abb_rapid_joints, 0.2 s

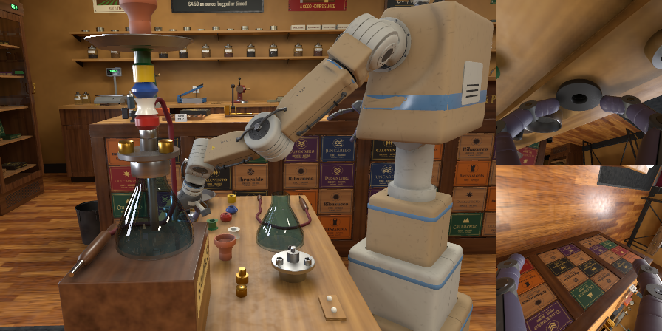R joints 7 69 -1 109 -57 -9 56, 449 -409 255, 63 32 -71, 46 58 67, 126, tips 0 -74 146, 0 74 147. L joints 34 29 -18 48 -39 -41 -44, 531 428 25, 42 2 -91, -6 100 0, 43, tips 0 30 130, 0 -29 131. Torso joints 506. Base. Camera -334 1060 462, 66 -72 -22, -74 -67 -1
T_ROB_R: MoveAbsJ [7.2,69.4,-0.9,108.9,-56.7,-8.9,56.3], vmax, fine, tool0;
T_ROB_R: g_MoveTo 126.1;
T_ROB_R: Set_thumb [0.0,-74.4,146.1];
T_ROB_R: Set_index [0.0,73.6,146.7];
T_ROB_L: MoveAbsJ [34.5,28.7,-17.8,47.7,-38.8,-40.5,-43.9], vmax, fine, tool0;
T_ROB_L: g_MoveTo 42.9;
T_ROB_L: Set_thumb [0.0,30.4,130.5];
T_ROB_L: Set_index [0.0,-29.2,130.6];
Set_torso [505.6];
Set_base [0.0,0.0,0.0];

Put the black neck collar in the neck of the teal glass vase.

T_ROB_L: MoveAbsJ [34.4,28.7,-17.7,47.9,-38.9,-40.7,-43.7], vmax, fine, tool0;
T_ROB_L: g_MoveTo 27.8;
T_ROB_L: Set_thumb [0.0,23.4,128.6];
T_ROB_L: Set_index [0.0,-18.1,127.6];
Set_base [0.1,-0.1,0.0];
